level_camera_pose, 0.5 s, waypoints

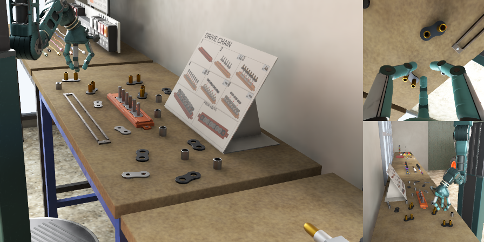R -382 470 1798, 1 100 -2, -83 -1 -55, 34, tips 0 -25 152, 22 13 152, -22 13 152. Base. Camera 551, 1 35 94, 100 -4 0
R404618699501600498417499445034t500500500i500500500m500500500 B500500500

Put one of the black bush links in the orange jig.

R389622717500600500439500421034i501500500m499501500
